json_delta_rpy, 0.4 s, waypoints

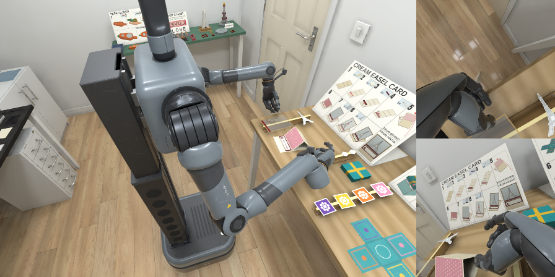R 590 -101 63, 12 88 -46, 99 -14 0, 41, tips 19 27 124, 29 102 123, 6 67 124, -13 43 78. L 587 224 44, 7 -87 -48, 3 -48 88, 18, tips 17 -29 124, 25 -64 125, 6 -64 125, -13 -41 67. Base. Camera 38 -568 778, 13 68 -72, 96 -26 -8

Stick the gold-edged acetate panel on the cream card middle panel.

{"right": {"position": {"x": -0.1, "y": 0.0, "z": 0.0}, "grip": 0.48, "thumb": {"thumb_x": -0.1, "thumb_y": -0.6, "thumb_z": -0.1}, "index": {"index_x": 1.5, "index_y": 12.9, "index_z": -4.5}, "middle": {"middle_x": 0.0, "middle_y": 0.3, "middle_z": 0.2}, "ring": {"ring_x": 0.0, "ring_y": 4.1, "ring_z": 8.1}}, "left": {"position": {"x": 0.1, "y": -0.5, "z": -0.1}, "thumb": {"thumb_x": 0.1, "thumb_y": 0.2, "thumb_z": 0.0}, "index": {"index_x": 0.0, "index_y": 0.6, "index_z": 0.2}, "middle": {"middle_x": 0.0, "middle_y": 0.3, "middle_z": -0.5}, "ring": {"ring_x": 0.1, "ring_y": 0.1, "ring_z": 0.3}}}
